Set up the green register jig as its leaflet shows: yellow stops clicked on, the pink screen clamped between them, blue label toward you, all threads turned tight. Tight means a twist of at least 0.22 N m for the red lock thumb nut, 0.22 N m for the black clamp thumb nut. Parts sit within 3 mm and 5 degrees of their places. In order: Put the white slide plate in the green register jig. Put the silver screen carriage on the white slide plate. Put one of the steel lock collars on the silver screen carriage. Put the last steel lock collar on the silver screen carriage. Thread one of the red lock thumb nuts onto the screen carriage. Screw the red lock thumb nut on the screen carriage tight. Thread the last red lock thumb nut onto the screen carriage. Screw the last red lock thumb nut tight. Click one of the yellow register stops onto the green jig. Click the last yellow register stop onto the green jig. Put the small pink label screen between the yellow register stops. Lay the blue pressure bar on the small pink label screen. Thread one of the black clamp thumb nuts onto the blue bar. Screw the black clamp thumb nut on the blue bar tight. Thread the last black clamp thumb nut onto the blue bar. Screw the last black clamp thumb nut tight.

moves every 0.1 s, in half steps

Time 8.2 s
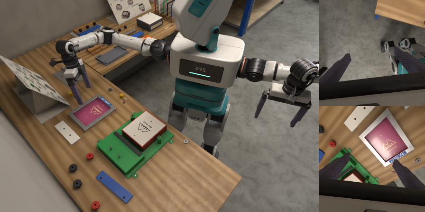C549 R400705457510599486510513599128e426663530 L615683395500600500407500536128e677650422

R469530491508540497500e490518475
R469526489510538499500e490518471
R471522488510536501500e489514469
R473516490510534501500e492502473 Le500498502
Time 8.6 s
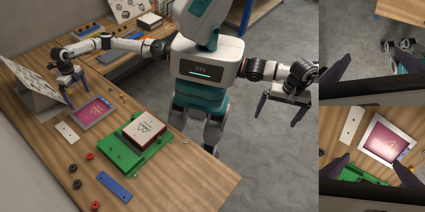C549 R393711455509599491539505592128e423668523 L615683395500600500407500536128e677650422

R473510492508530503500e494496475 Le502498502
R471506492508528505500e494494477 Le500500504
R476504494508526505500e498496478
R476498496507524507500e498494480
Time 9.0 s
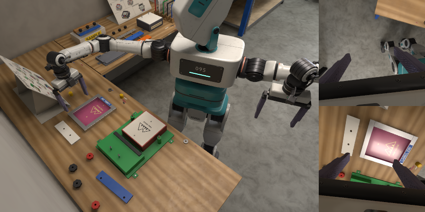C549 R388712454505600495557501582128e422667518 L615683395500600500407500536128e677650422

R480498496507520507500e499492484
R484498499505516506500e499492486
R486498499504512504500e501494490
R490498499502508502500e499496492
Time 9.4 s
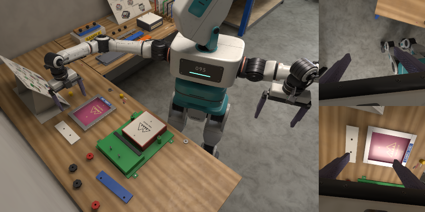C549 R384712453501600499568500574128e422665515 L615683395500600500407500536128e677650422

R494498500502504502500e500496496
hold
hold
hold
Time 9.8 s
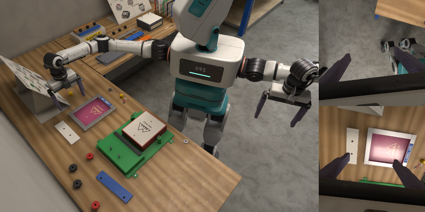C549 R383712453500600500569500573128e421665514 L615683395500600500407500536128e677650422

R493488489500500500491
R482480474500500500474
R468488455
R457506442500500500460
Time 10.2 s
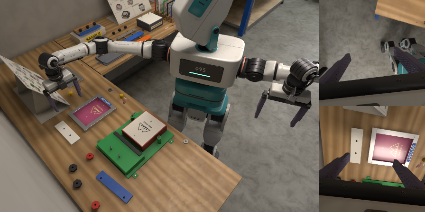C549 R379709448500600500569500573119e421663506 L615683395500600500407500536128e677650422

R455532438500500500466
R458556444
R465574457
R476584470
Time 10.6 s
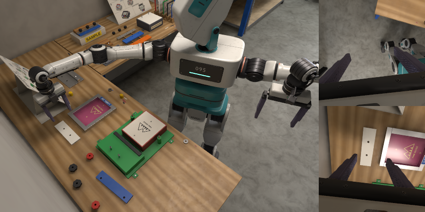C549 R371720436501600500569499572085e422664488 L615683395500600500407500536128e677650422

R485588483
R489586489
R495570494498500502500
R498550498
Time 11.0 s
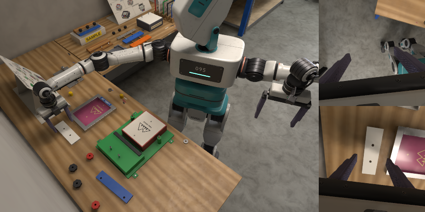C549 R368738433501600500569499573085e423670485 L615683395500600500407500536128e677650422

R498524500
R500506500
hold
R500500500
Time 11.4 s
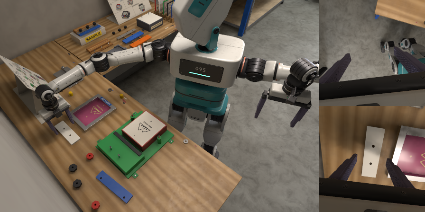C549 R368741433500600500569500573085e422672485 L615683395500600500407500536128e677650422

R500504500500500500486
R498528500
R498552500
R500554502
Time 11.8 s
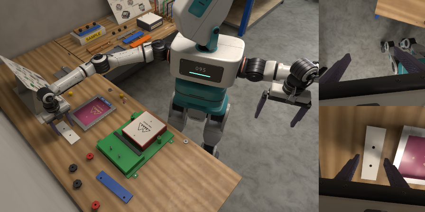C549 R368747433500600500569500573071e423674484 L615683395500600500407500536128e677650422

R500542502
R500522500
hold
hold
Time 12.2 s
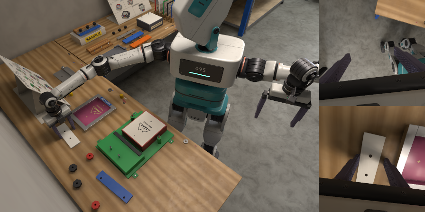C549 R368753433500600500569500573072e423676483 L615683395500600500407500536128e677650422

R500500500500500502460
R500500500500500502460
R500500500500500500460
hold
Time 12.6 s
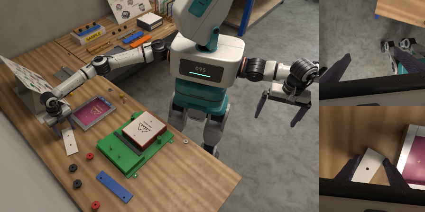C549 R368752433500600500569501572071e423676484 L615683395500600500407500536128e677650422

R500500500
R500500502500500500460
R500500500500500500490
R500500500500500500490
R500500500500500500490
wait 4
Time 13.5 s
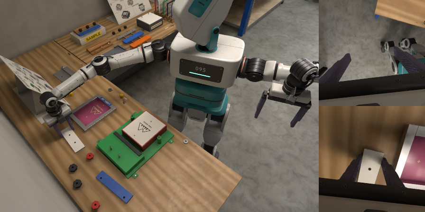C549 R368752433500600500569500572057e423676484 L615683395500600500407500536128e677650422

R500478500
R500452498
R506426497
R517412491
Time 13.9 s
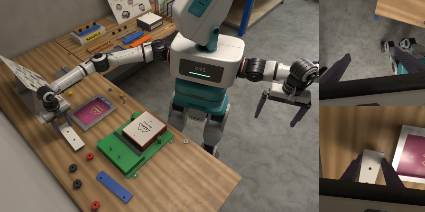C549 R369740432499600500569501572056e422673486 L615683395500600500407500536128e677650422

R534414483
R554424472
R573448462
R586470455
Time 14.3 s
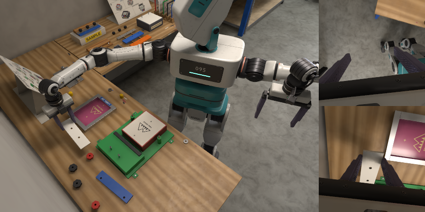C549 R382726426499600500569501572056e421668490 L615683395500600500407500536128e677650422

R590486451
R592494449e503494488 Le500500500
R594500450
R594500452
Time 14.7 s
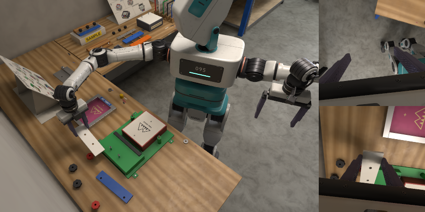C549 R402725415499600500569501572056e422667488 L615683395500600500407500536128e677650422

R592502451
R592500451
R592500451
R592500451
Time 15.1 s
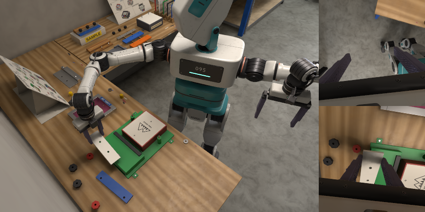C549 R423725404499600500569501572056e424667480 L615683395500600500407500536128e677650422

R592502451
R588508453500500498500
R569528464
R546542476
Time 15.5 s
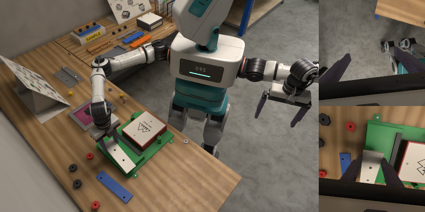C549 R440729395499600501569500572056e428669469 L615683395500600500407500536128e677650422

R521534488
R506518495
hold
hold
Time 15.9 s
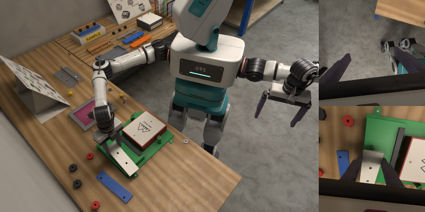C549 R442733394500600500569500572056e429671468 L615683395500600500407500536128e677650422

R498504502
hold
R498504502500500498500
R500504502493498489500e491498517
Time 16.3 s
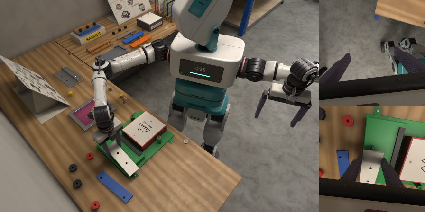C549 R442733394502600499569500572056e428671468 L615683395500600500407500536128e677650422

R500504500486496481500
R500502500482496478500
R502500498484496479500
R502504498489498487500
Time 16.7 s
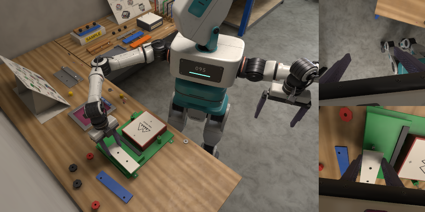C549 R442734393517598487567498574056e425673476 L615683395500600500407500536128e677650422

R500508498
R500510500
R500510500
R500514500
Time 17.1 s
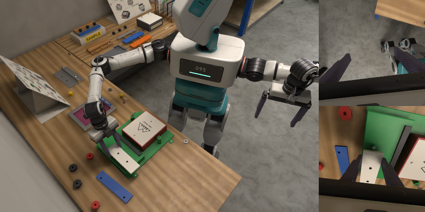C549 R442735393518597486567499574056e425674478 L615683395500600500407500536128e677650422

R500518502502500500500
R498514502
R498510502
R498510502
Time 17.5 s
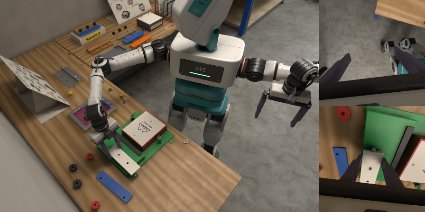C549 R442738393518597486567498574056e425675478 L615683395500600500407500536128e677650422

R498512502
R498512502
R498512502
R498512502
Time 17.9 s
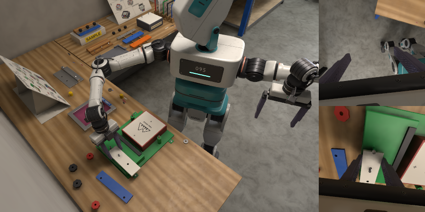C549 R442741393518597486567498574056e425676478 L615683395500600500407500536128e677650422

R498512502
R498510502
R498508502
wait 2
R498502502
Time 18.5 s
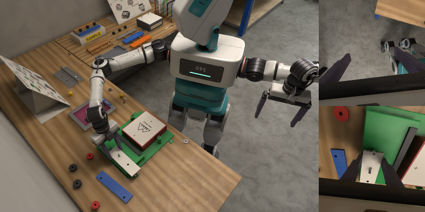C549 R442742393518597486567499574056e425676478 L615683395500600500407500536128e677650422

R498496502
R498490502
R498484502
R498480500
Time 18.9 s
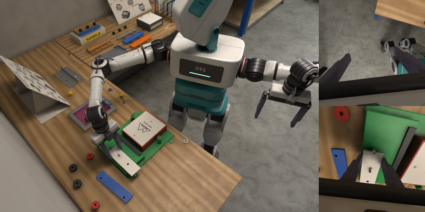C549 R442740393518597487567498574056e425676477 L615683395500600500407500536128e677650422

R498476502
R498472502
R498474502
R494478505
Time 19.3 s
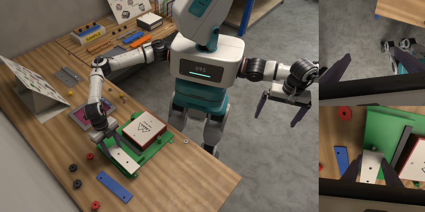C549 R442735393518597486567498575056e425674477 L615683395500600500407500536128e677650422

R487480511
R474486522
R465494533
R461502537
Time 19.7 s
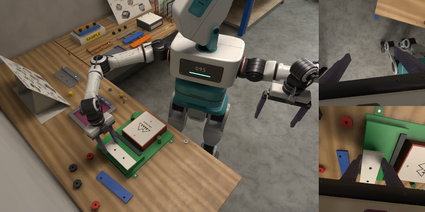C549 R437733398518597486567498574056e423673482 L615683395500600500407500536128e677650422

R463504535
R472502526
R483502517
R491502509
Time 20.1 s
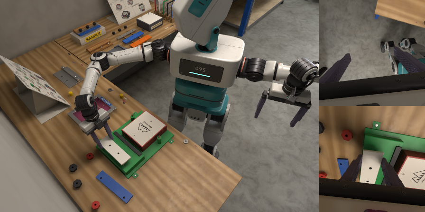C549 R431734404518597486567498574056e422673488 L615683395500600500407500536128e677650422

hold
hold
hold
R502500498
R504502498
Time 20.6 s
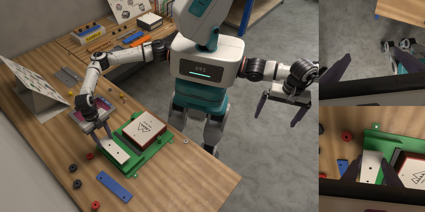C549 R430734404518598487567498574056e422673488 L615683395500600500407500536128e677650422

R502506498
R500508500
R500510500
R500510500
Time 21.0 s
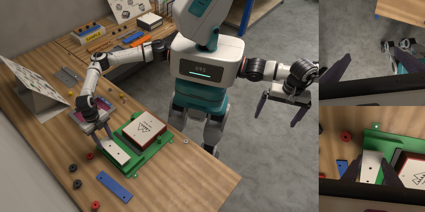C549 R431736404518598487567498574056e422674488 L615683395500600500407500536128e677650422

R500510500
R500510500
R500512500
R500512500
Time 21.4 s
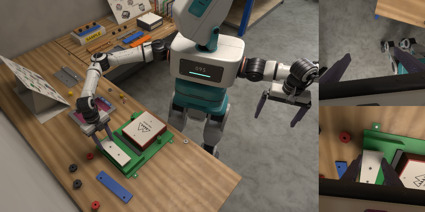C549 R431738404518598487567498574056e422674488 L615683395500600500407500536128e677650422

R500510500
R500510500
R500510500
R500510500
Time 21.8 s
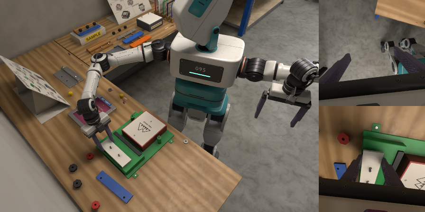C549 R431741404518598487567498574056e422675488 L615683395500600500407500536128e677650422

R500510500
R500510500
hold
hold
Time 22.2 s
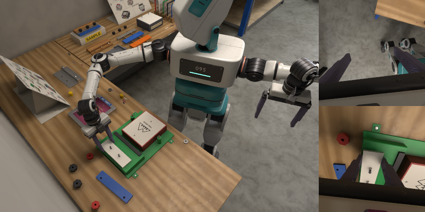C549 R431742404517597486567499574056e422676489 L615683395500600500407500536128e677650422

R500500500500500500500
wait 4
R500502500500500500514
hold
hold
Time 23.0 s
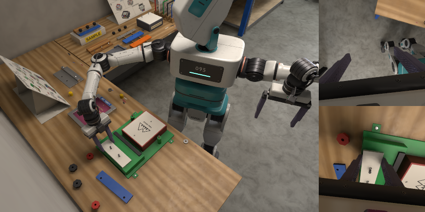C549 R431742404517597486567499574056e422676489 L615683395500600500407500536128e677650422

hold
hold
hold
R500490500
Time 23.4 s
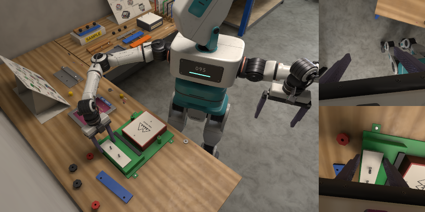C549 R431742404517598486567499574070e422676489 L615683395500600500407500536128e677650422

R500470500
R495448508502500500496
R488432523504498502500
R476432544504496504491
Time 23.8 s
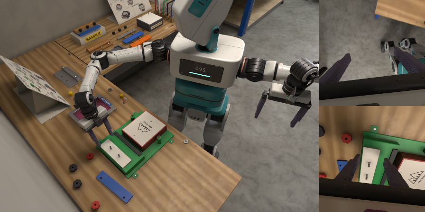C549 R429730408516598488566499575070e422673490 L615683395500600500407500536128e677650422

R464448567505494506500
R457470583505494506488
R455488589505496506500
R452498590505496506496
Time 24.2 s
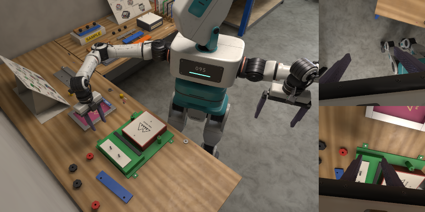C549 R419724426511599491563500577052e421669503 L615683395500600500407500536128e677650422

R452502590505494506500
R452502590507494507500
R452502590507496507500
R452502590505496506500
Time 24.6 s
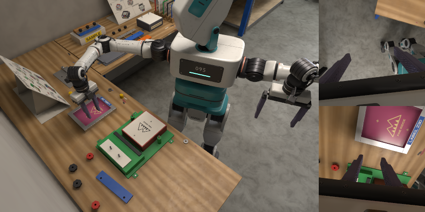C549 R409724446506600496560499580052e422668519 L615683395500600500407500536128e677650422

R452504590505494506500
R452504590505494506500
R455506589505496506500
R462508575504498504500
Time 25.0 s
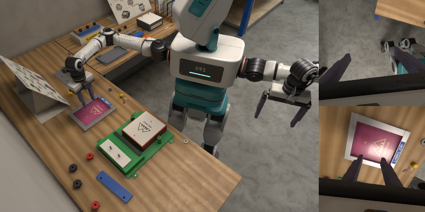C549 R399725466502600499557500582052e427666533 L615683395500600500407500536128e677650422

R471512556504498504500
R481512537
hold
R498500502
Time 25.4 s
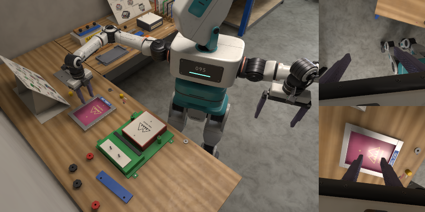C549 R395727472501600500557500582052e430665539 L615683395500600500407500536128e677650422

hold
hold
B500500503
B500500511
B500500523
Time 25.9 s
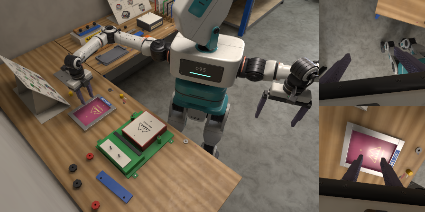C549 R396727470500600500556499583052e429665537 L617683396500600500406500535128e678650424

R500500498 L502500500 B500500535
B500500545
R500500498 B500500554
B500500563
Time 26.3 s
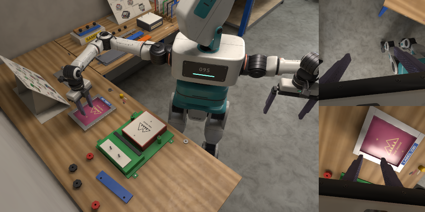C549 R400727448500600500544499590052e424665519 L629683405500600500402500522128e686650440

R502500498 L502500500 B500500569
B500500573
B500500575
L500500502 B500500576
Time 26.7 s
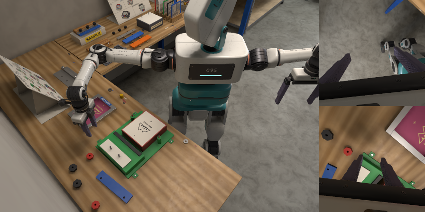C549 R414727414500600501523499597052e422665488 L647683422500600500400500500128e694650470

B500500574
B500500571
B500500566
B500500558
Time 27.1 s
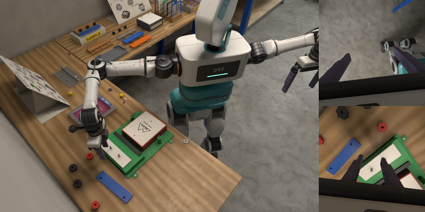C549 R435727384500600501501499600052e426665458 L660683444500600500402500478128e696650500

B500500549
R498500500 L498500498 B500500540
B500500529
R498500502 B500500517
